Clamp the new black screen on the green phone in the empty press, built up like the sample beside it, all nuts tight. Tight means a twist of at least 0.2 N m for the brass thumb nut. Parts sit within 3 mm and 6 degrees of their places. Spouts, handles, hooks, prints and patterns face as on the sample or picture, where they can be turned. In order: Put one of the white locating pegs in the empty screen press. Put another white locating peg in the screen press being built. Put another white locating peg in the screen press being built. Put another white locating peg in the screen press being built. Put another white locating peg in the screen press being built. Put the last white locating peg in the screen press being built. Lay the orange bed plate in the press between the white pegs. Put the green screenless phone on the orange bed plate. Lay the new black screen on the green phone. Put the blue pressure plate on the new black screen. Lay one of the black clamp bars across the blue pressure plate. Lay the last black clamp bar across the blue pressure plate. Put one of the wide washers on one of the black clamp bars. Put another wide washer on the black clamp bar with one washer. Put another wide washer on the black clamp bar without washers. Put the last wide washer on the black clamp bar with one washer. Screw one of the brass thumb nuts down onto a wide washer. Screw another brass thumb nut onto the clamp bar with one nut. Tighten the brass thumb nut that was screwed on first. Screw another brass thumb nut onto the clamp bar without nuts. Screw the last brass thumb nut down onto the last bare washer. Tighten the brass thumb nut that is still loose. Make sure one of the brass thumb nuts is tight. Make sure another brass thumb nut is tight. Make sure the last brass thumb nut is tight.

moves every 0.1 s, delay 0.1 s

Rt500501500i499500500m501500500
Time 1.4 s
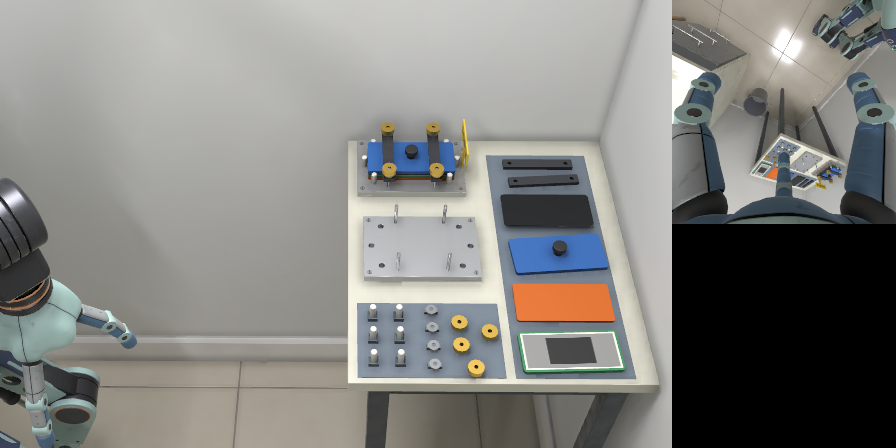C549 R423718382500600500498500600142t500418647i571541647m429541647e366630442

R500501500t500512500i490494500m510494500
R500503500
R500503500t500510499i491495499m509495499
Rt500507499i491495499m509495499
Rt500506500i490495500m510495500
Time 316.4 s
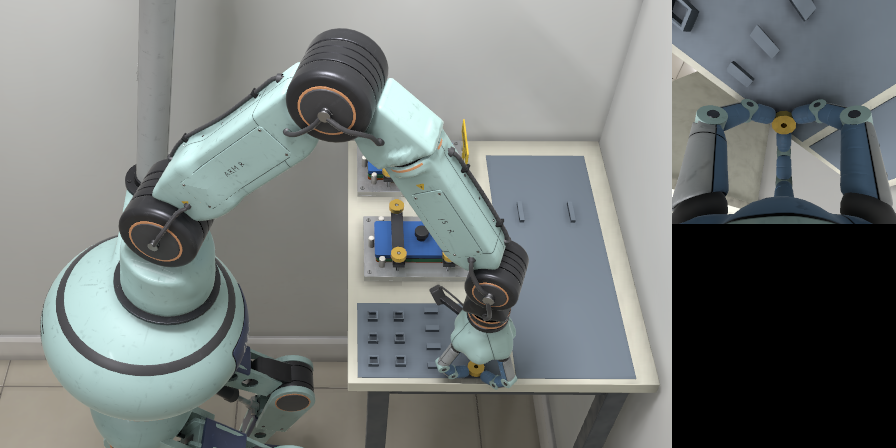C549 R555800430500600500597500526022t500481633i516509634m483509633e502670448

Ri495497497
Rm505497497
hold
hold
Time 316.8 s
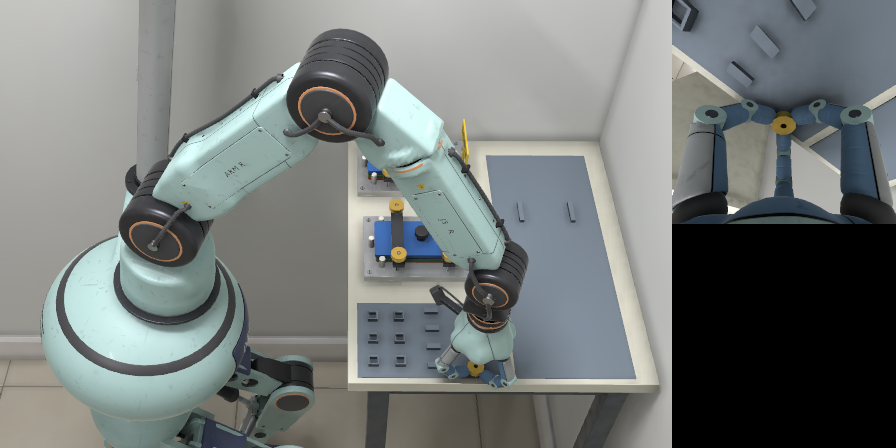C549 R555801430500600500597500526021t500481632i516509632m484509632e502670448

R500492500
R500483501500499500500
R499473506500491500500
R498467514500480500500
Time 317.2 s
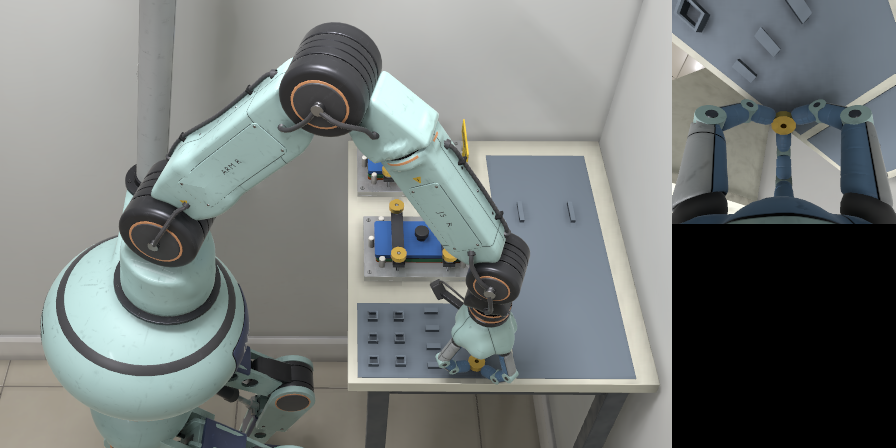C549 R555796430500600500596500528021t500481632i516509632m484509632e500669449

R497468526500465500500
R496475536500453500500
R496483543500446500500i494497496m506497496
R496490547500445500500t500504498m507496496
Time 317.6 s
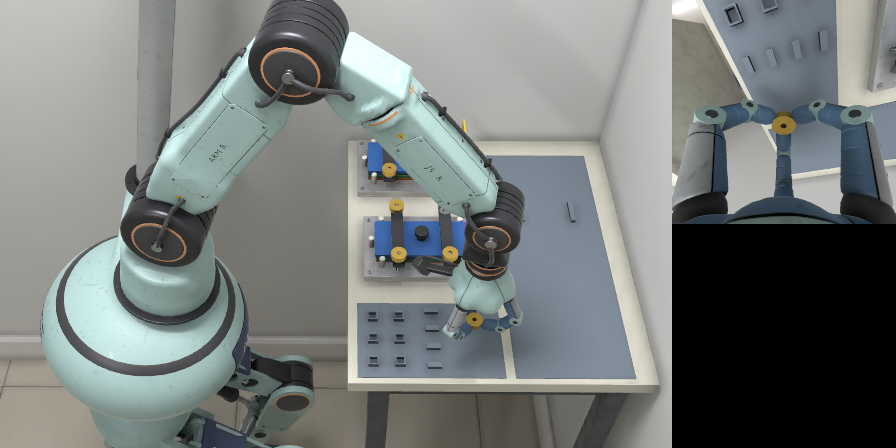C549 R553783443501600500565500576021t500481632i516509632m484509632e491661455

R496496548500445501500i493496496
R496499548500445501500i493496496m507496496
R495500548501445500500
R495500548501445500500
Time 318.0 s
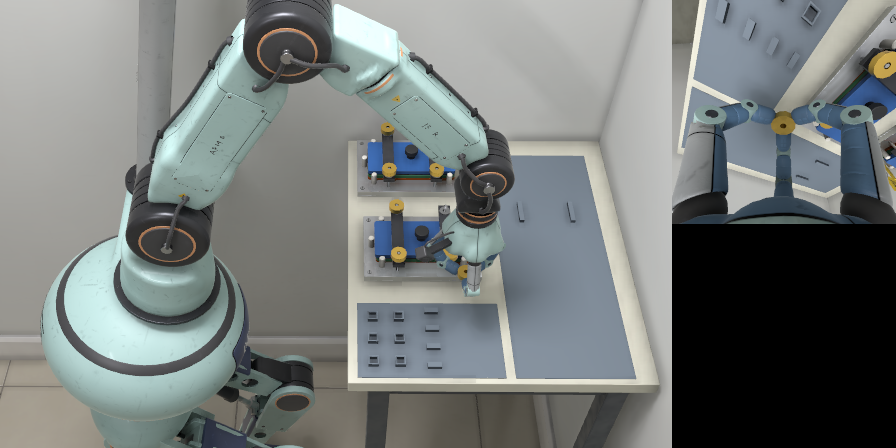C549 R552781464500600499487501599020t500481632i516508632m485508632e488659461

R495500548501445500500
R496500548501446500500
R496501548500445500500
R495501547500445500500
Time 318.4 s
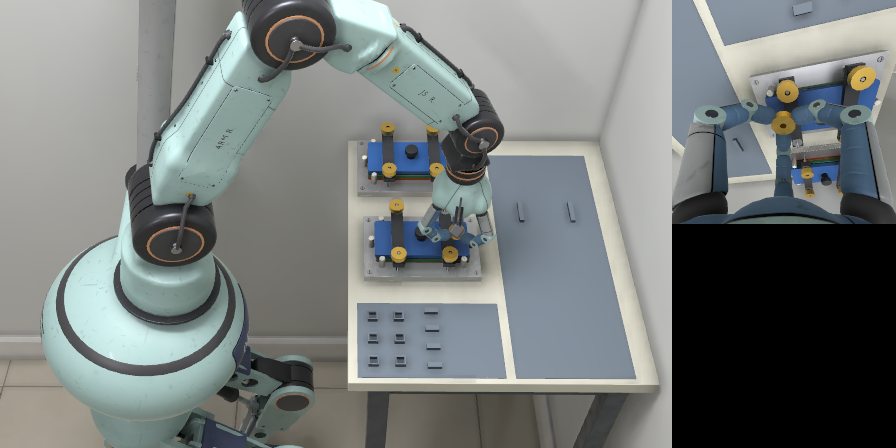C549 R549781485500600500418500557020t500481632i516508632m485508632e487659467

R496502540501450500500
R497504532501457500500
R498506520501473500500
R499507510501488500500
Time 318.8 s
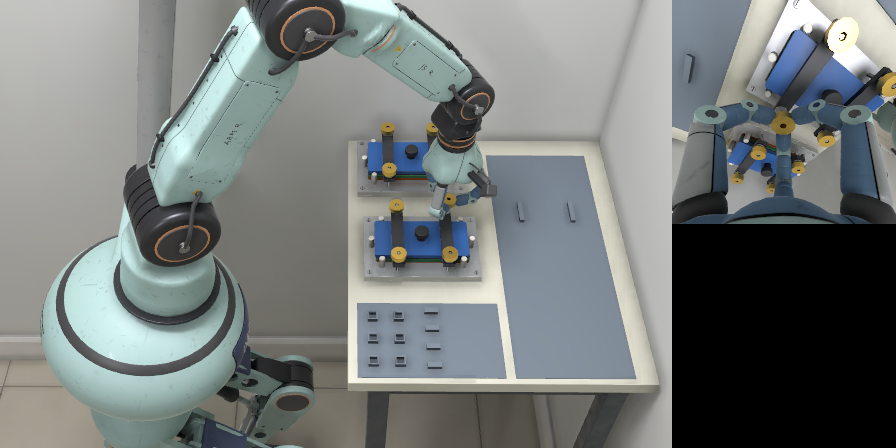C549 R548783501500600500400500491020t500481632i516508632m485508632e489661474

R500504504500496500500
R500501501500499500500
hold
hold
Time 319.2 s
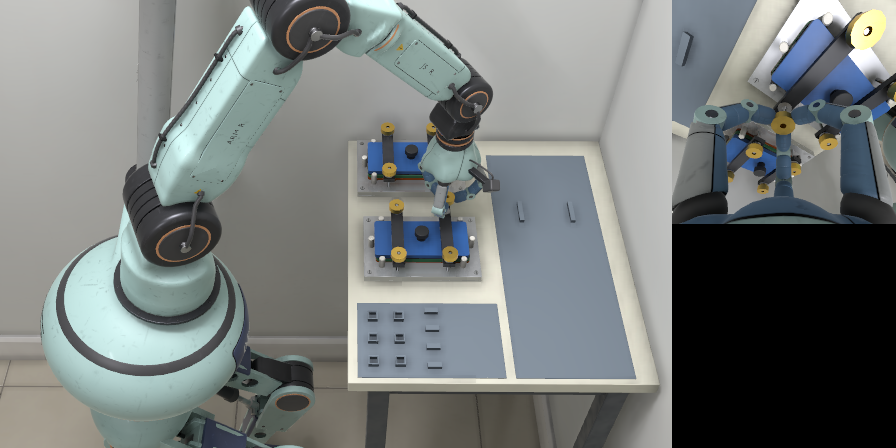C549 R548784503500600500401500484020t500481632i516508632m485508632e490662475

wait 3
R500501499
R500502499
R500504500500498500500
R500505500500495500500
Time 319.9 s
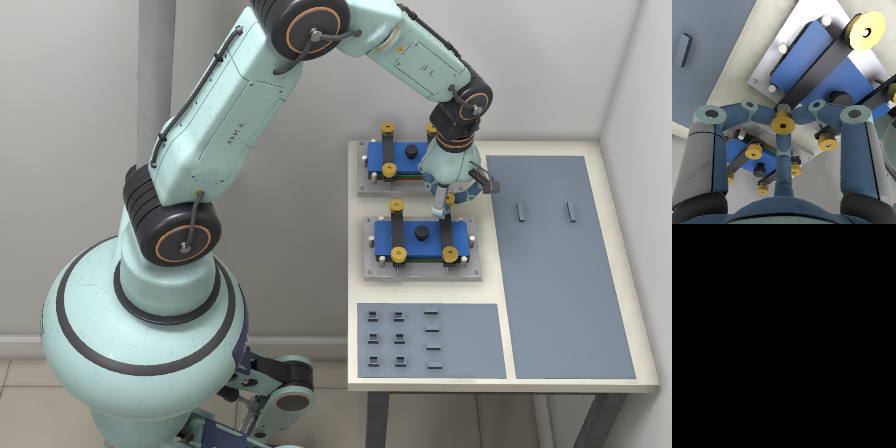C549 R548785503500600500401500484020t500481632i516508632m485508632e491662475

R500505500500492500500
R500506500500491500500
R500506500500493500500
R500506500
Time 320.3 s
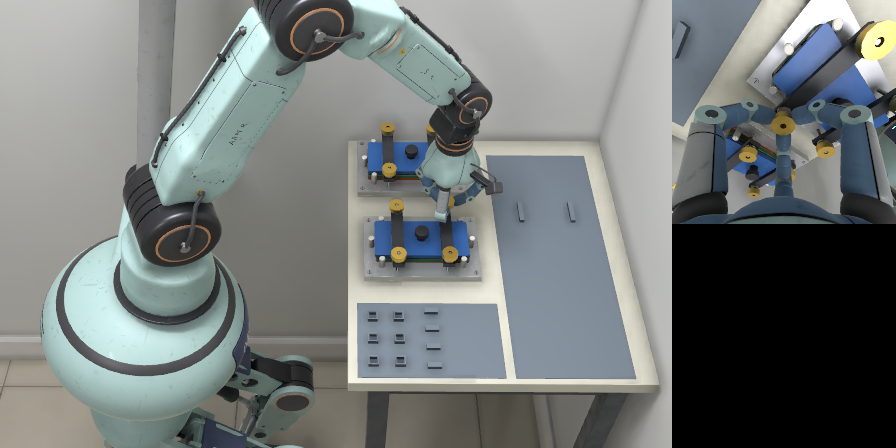C549 R548787503500600500403500474020t500481632i516508632m485508632e492663475

R500504500
hold
hold
R501501499500523500500t500506497i492494495m509495494
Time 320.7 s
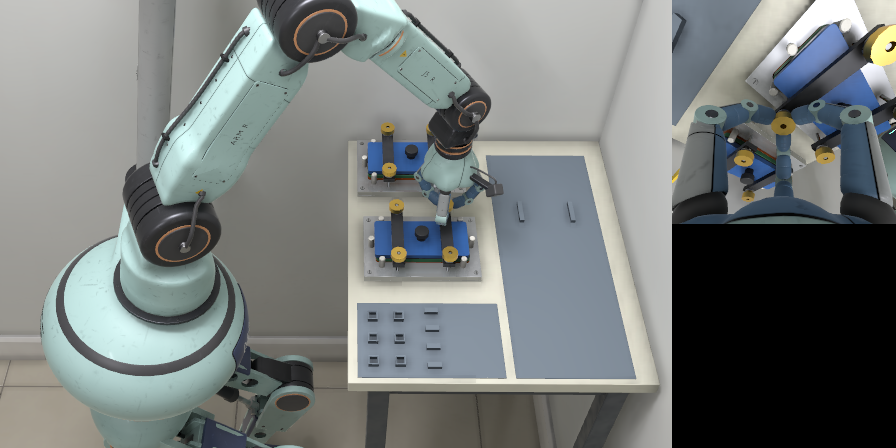C549 R547789503500600500404500472020t500481632i515508632m484508632e493664476

R501501499500547500500m509494494
R501500499500556500500
R501500499500556500500
R501501499500556500500
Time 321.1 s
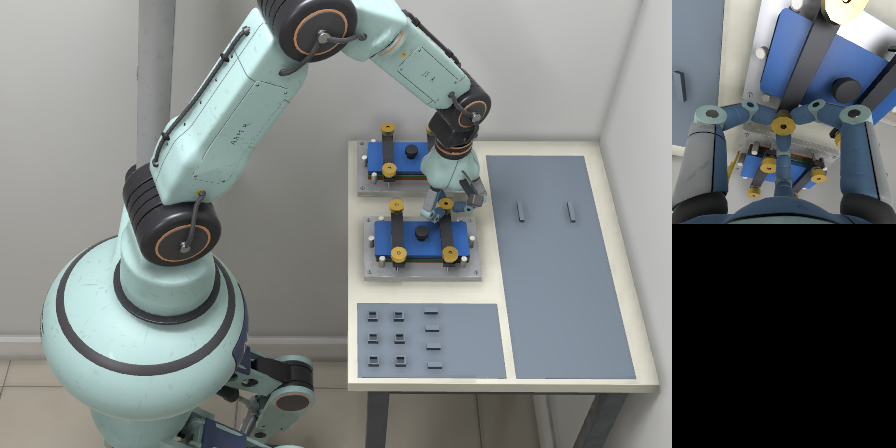C549 R548789503500600500401500516020t500482632i515508632m484508632e493664476

R501501499500556500500
R500500499501557500500
R500501499501556500500
R500501498500557500500
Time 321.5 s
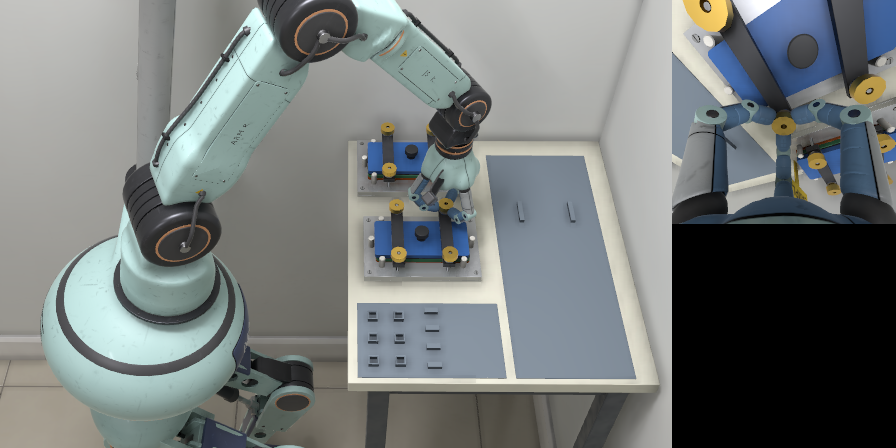C549 R548789503500600500455500589020t500482632i516508632m485508632e493664476

R500500499500557501500
R500500499500557501500i491494494
R500501499500557500500
R499501499500556500500
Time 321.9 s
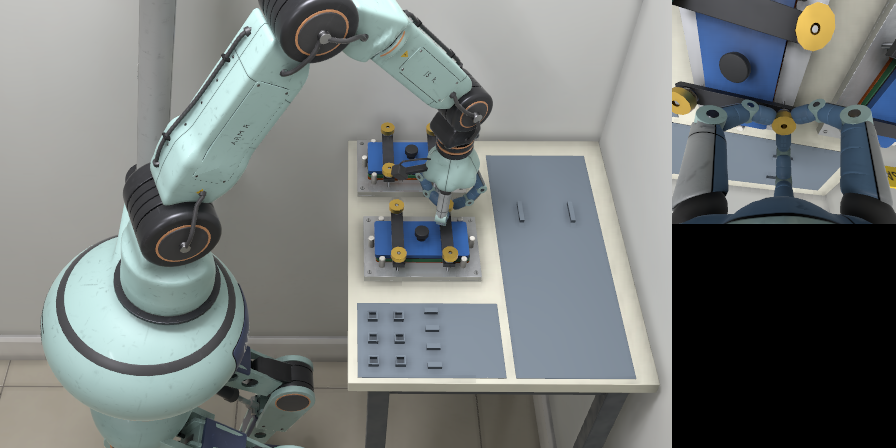C549 R548789503500600500538500593020t500482632i516508632m485508632e493664476

R499500499500557500500
R500500499500556500500
R500500500500556500500
R499500500500556500500
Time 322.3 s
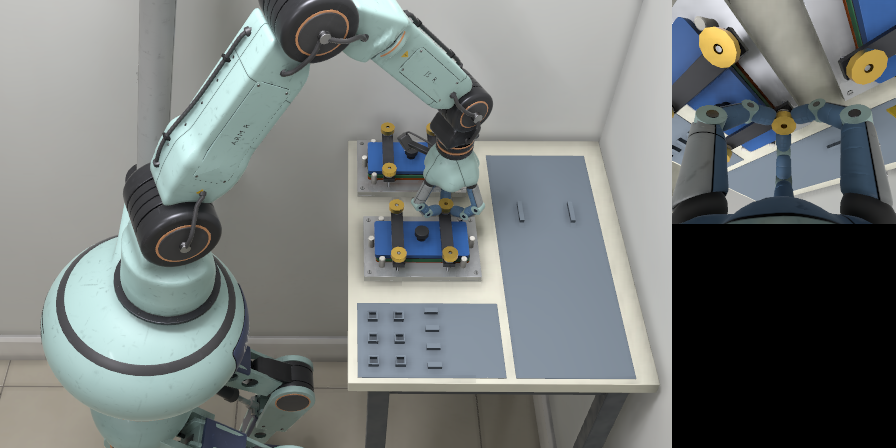C549 R548789503500600500594500534019t500482632i516508632m485508632e493664476

R499500500500556500500i490496494
R500500500500556499500
R500500500500556499500
R500500500500556500500
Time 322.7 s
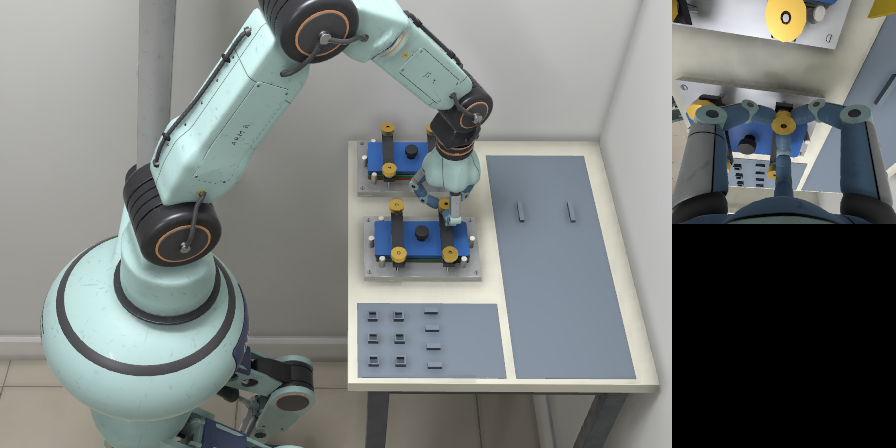C549 R548789503500600500592500462020t500482632i516508632m485508631e493664476

R500500500500556500500
R501500500500556500500
R501500500500556500500
R501500500500556500500
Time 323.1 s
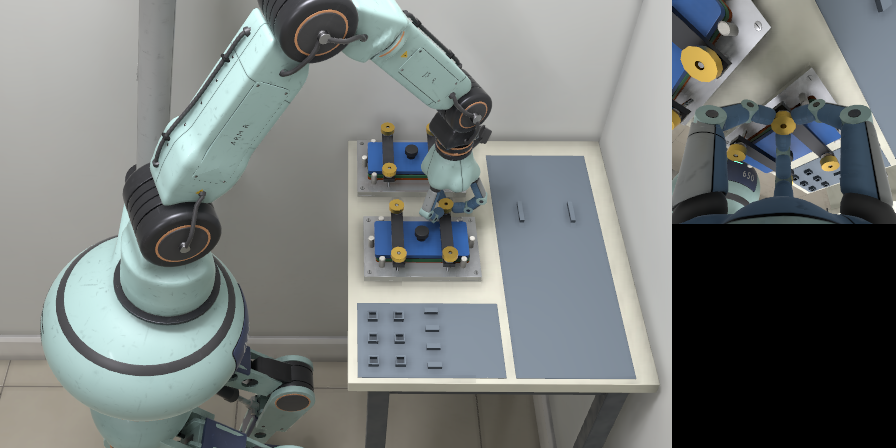C549 R548789503500600500523500403020t500481632i516508632m485508632e493664476

R501500500500556499500
R501500500500557499500
R501500500500553500500
R501500500500533500500
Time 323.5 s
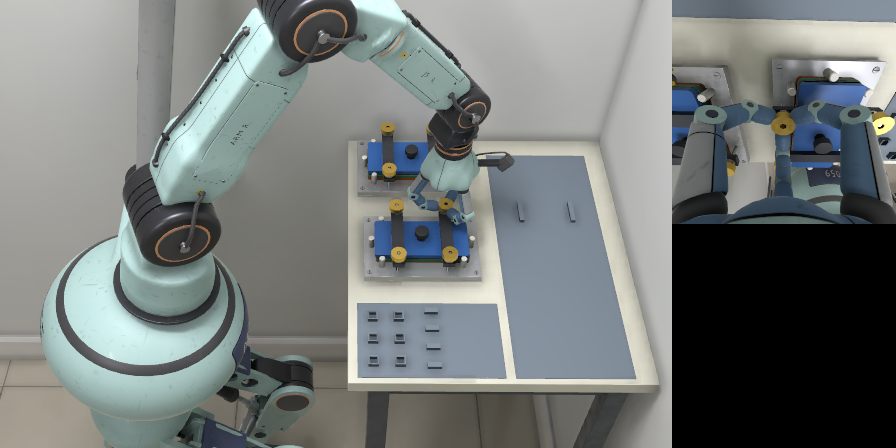C549 R548789503500600500451500413020t500481632i515508632m484507632e493664476

R501500500500511500500
hold
hold
Rt500503498i495497497m505498497
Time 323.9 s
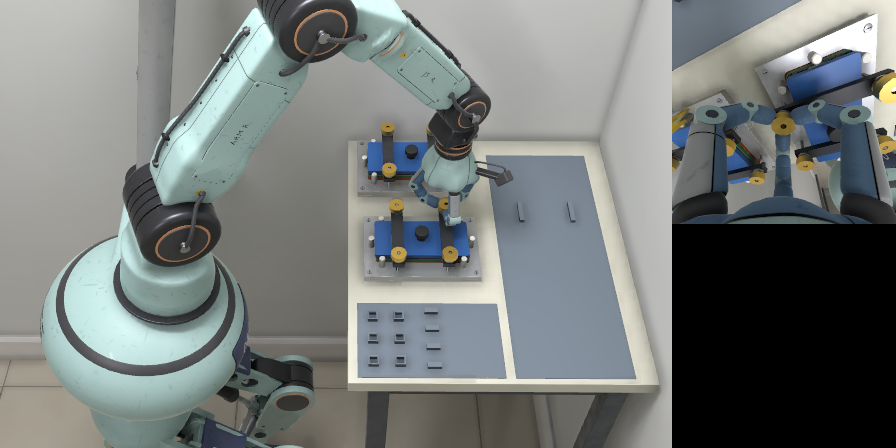C549 R548789503500600500421500439020t500481632i515508632m484508632e493664476

Rt500499500i499500500m501500500
R501500499500498500500t500498500i502501500m498501500
R501500499500494500500t500497500i503502500m497501500
R501500500500476500500
R500500500500455500500
R500499500500446500500
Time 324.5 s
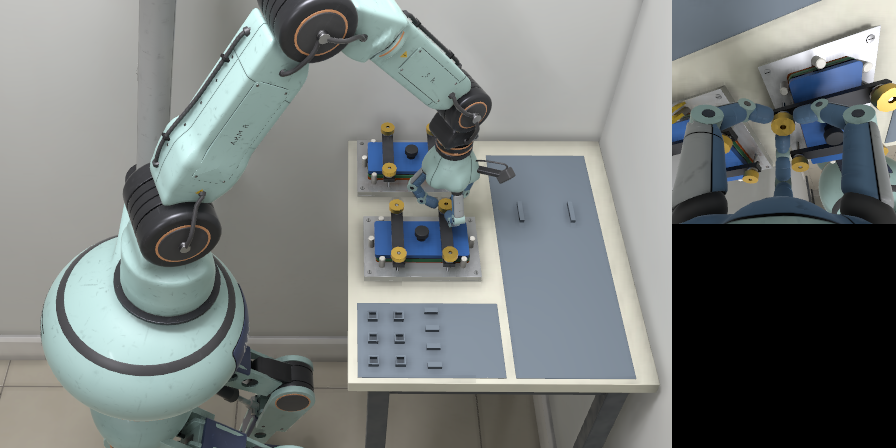C549 R548789503500600500432500427026t500478632i518510632m481509632e493664476

R500499500500445500500m500501500
R500499500500444500500i501501500
R500499500500444500500t500500501m500502501
R500499500500444500500
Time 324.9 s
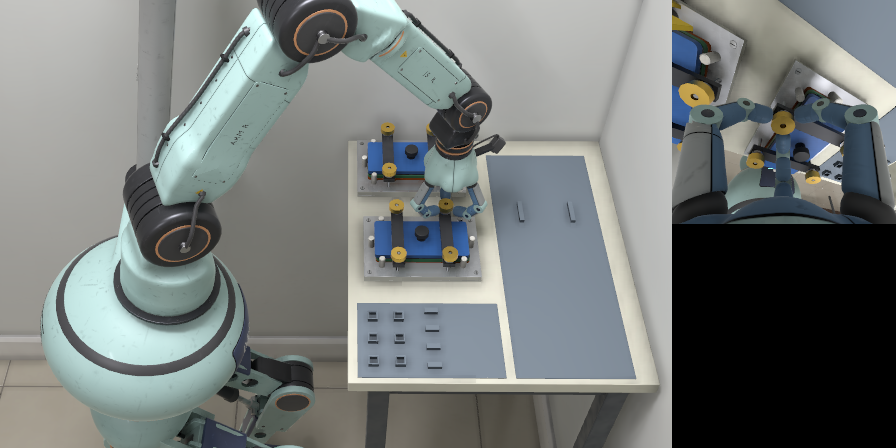C549 R548789503500600500498500400027t500478632i519510632m481510632e493663476

R500499500500444500500m499501500
R500499500500445500500i500500501
R500500500500444500500t500499500
R500500500500444500500
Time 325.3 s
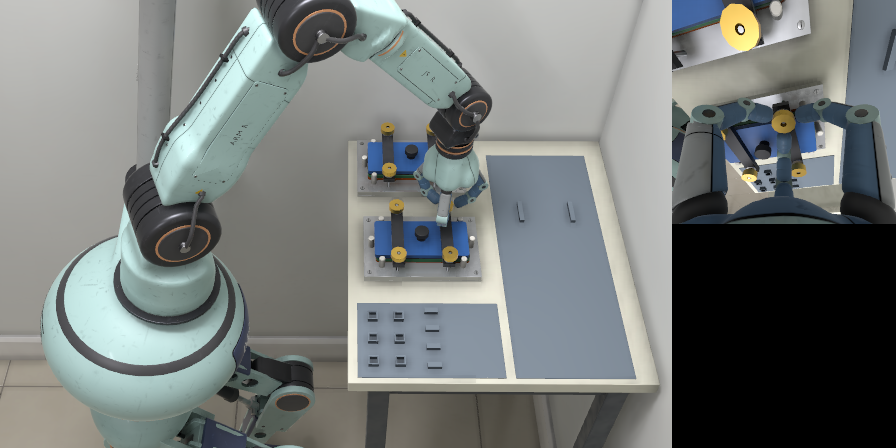C549 R548788503500600500580500440029t500478633i520511632m480511632e492663476

R500500500500444500500
R500500500500444500500
R500500500500445500500
R500500500499444500500
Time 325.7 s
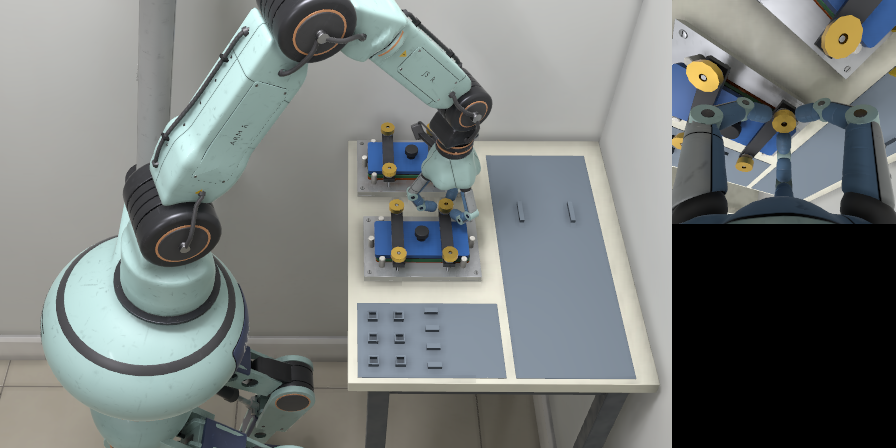C549 R548788503500600500600500509030t500477633i520511633m480511632e492663476

R500500500499444500500
R500500500500444500500
R500500500500445500500
R500500500500445500500
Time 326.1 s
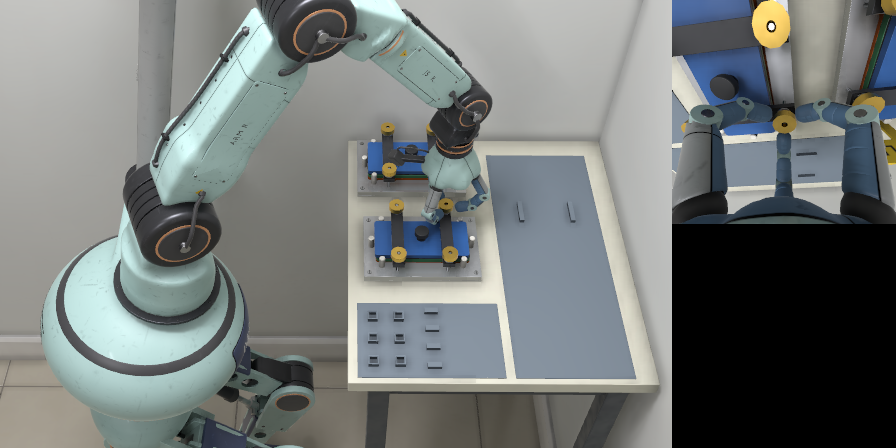C549 R548788503500600500559500581030t500477633i519511633m480511632e492663476

R500500500500444500500
R500500500500444500500
R500500500500444500500
R500500500500444500500
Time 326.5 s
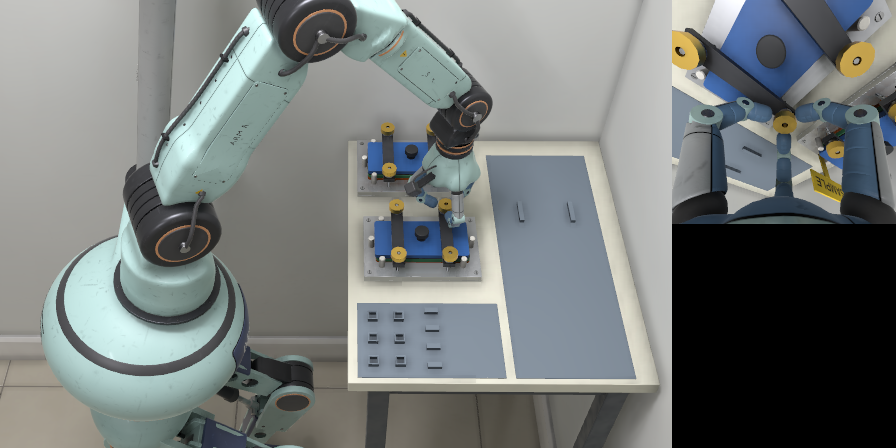C549 R548788503500600500480500598030t500477633i519511633m480511632e492663476

R500500500500445500500
R500500500500444500500
R500500500500444500500
R500500500500445500500
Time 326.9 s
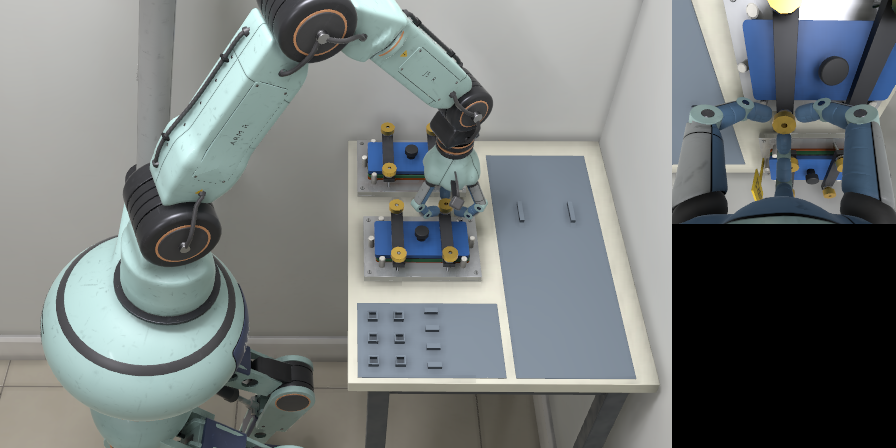C549 R548788503500600500408500540030t500477633i519511633m480511632e493663476

R500500500500448500500
R500500500500467499500
hold
hold
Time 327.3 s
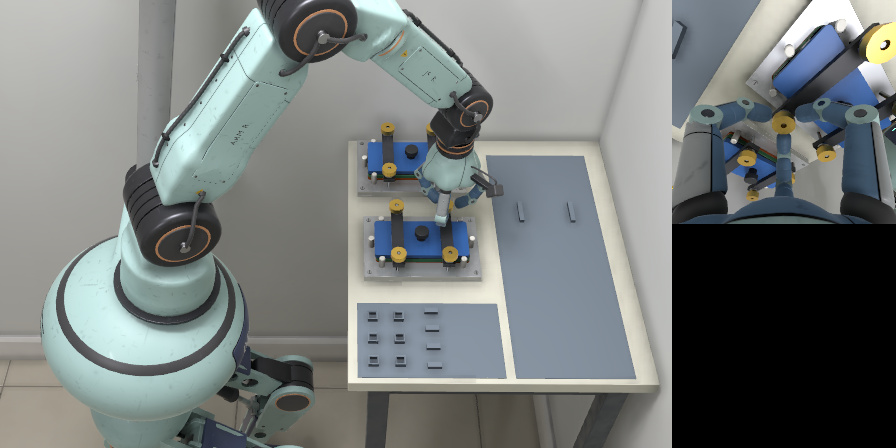C549 R548788503500600500404500472030t500477633i519511633m480511632e493663476

hold
Rt500505500i495497500m504498500
hold
R500500500500501500500t500505500i495497499m504498500
Rt500501500i499500499m501500500
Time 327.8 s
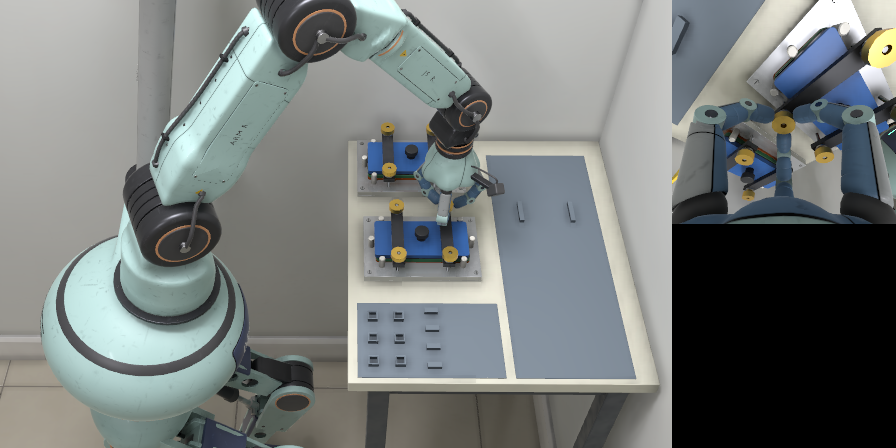C549 R548788503500600500404500471025t500480633i517510633m482510632e492663476

R500500500500502500500t500501498i495498497m504498498
R500500500500506500500t500504496i491495494m508495495
R500500500500524500500t500507495i488493492m511493492
R500500500500544500500i489494493m510494493
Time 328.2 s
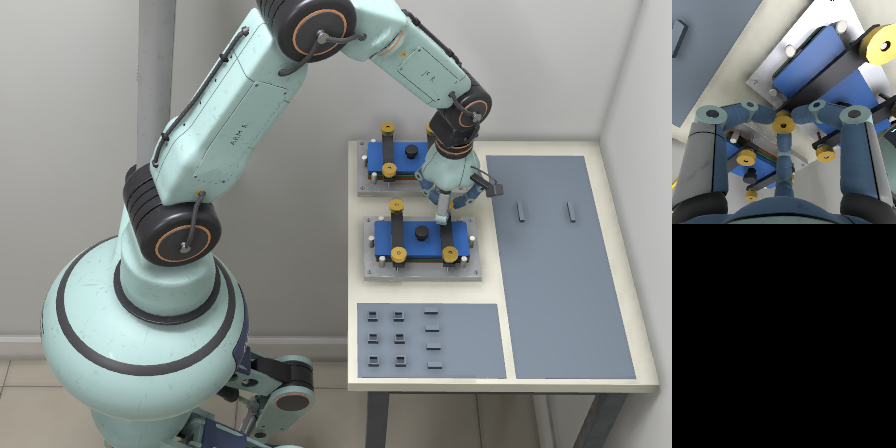C549 R548788503500600500403500474021t500481632i516509633m483510633e492663476

R500499500500554500500t500506497
R501499500500556500500i490496494
R501499500500556500500
R501499500500555500500i489496493
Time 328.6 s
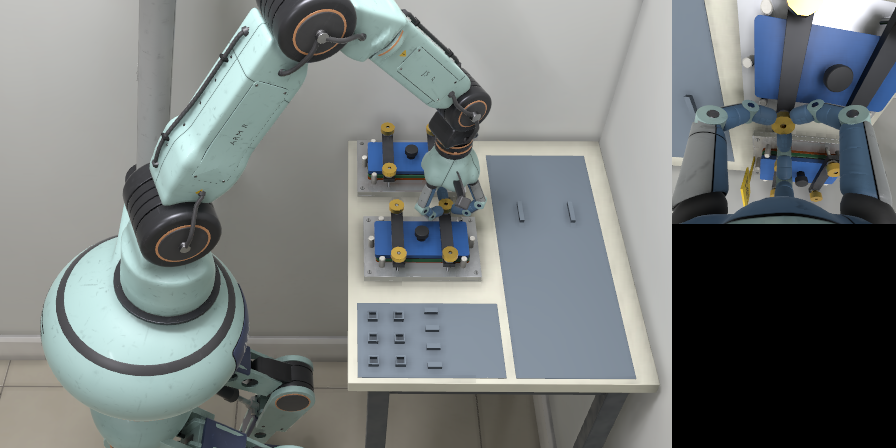C549 R548788503500600500412500548019t500482631i515507632m484510632e492663476

R501499500500556500500
R501499500501557500500
R501499500501556500500
R501499500500555500500
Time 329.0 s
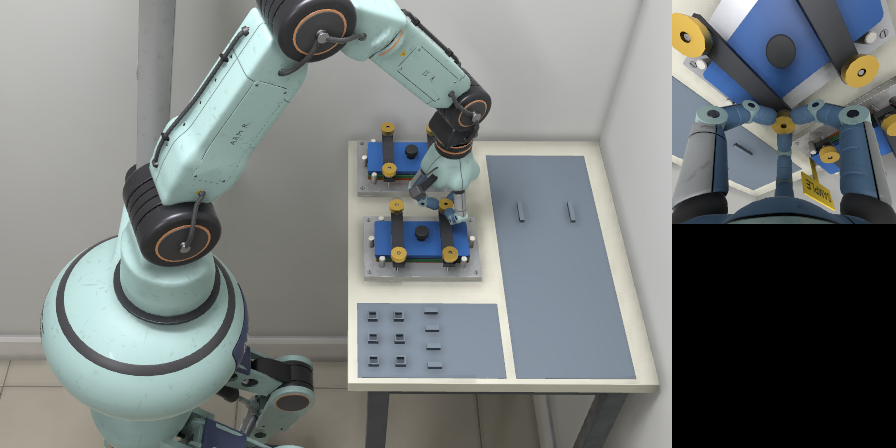C549 R547788503500600500477500597019t500483632i515508632m484510632e492663476

R501499499500556500500
R501499499500557500500
R501499499500556500500
R501499499500555500500m509493494
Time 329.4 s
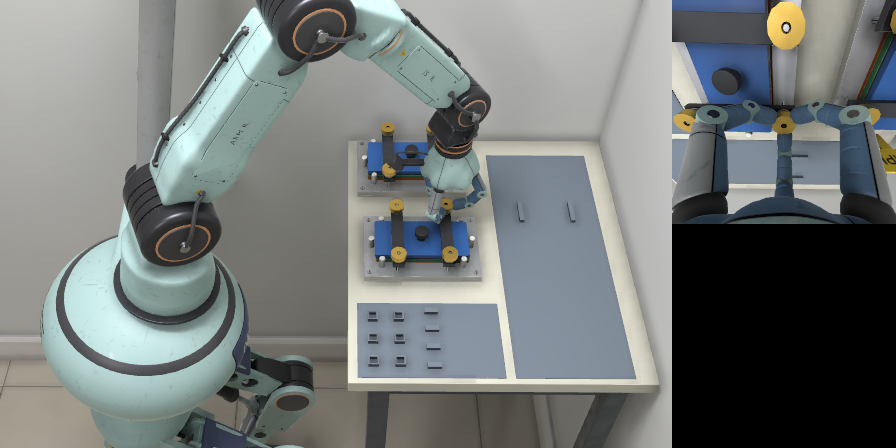C549 R547788503500600500558500582019t500483632i515508632m485510632e492663476

R501499499501556500500
R501499499501556500500
R501499498500556500500
R500499498500555500500
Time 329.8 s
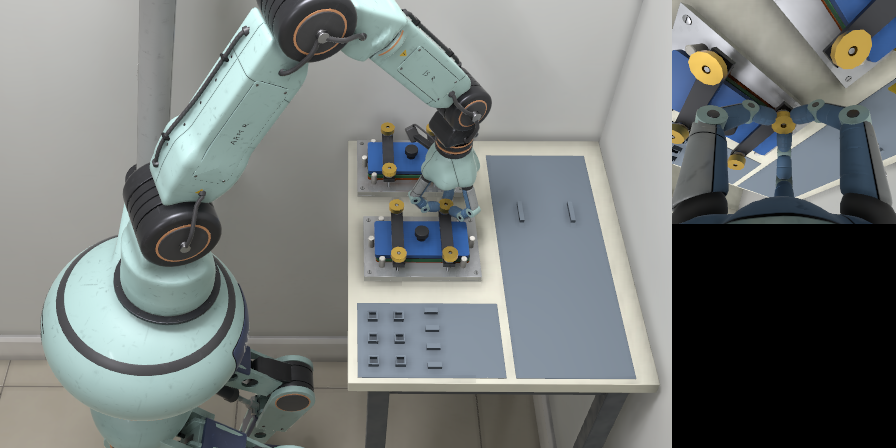C549 R548788503500600500598500522019t500482632i515508632m484509632e493663476

R500499498500555500500
R500499498500556500500
R500499499500557500500
R500499499500556500500i488497493
